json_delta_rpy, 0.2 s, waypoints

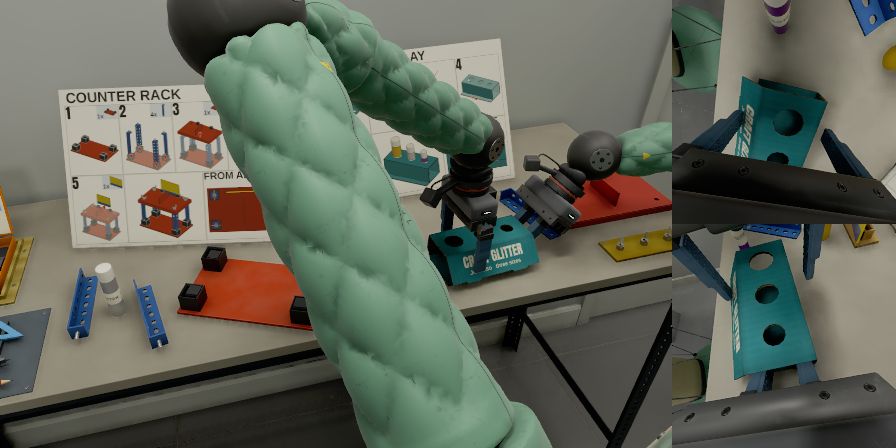R 588 -212 18, 13 65 -75, 98 -19 0, 27. L 603 -110 42, -1 0 -100, 99 -17 -1, 108. Camera 11 438 679, 72 -36 -60, -47 -88 -3

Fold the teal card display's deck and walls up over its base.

{"right": {"position": {"x": -1.0, "y": 1.9, "z": -4.0}, "rotation": {"roll": -3.2, "pitch": 0.4, "yaw": 0.0}}, "left": {"position": {"x": -0.3, "y": 0.9, "z": -11.0}, "rotation": {"roll": -0.2, "pitch": -0.5, "yaw": 0.0}, "grip": 0.66}}
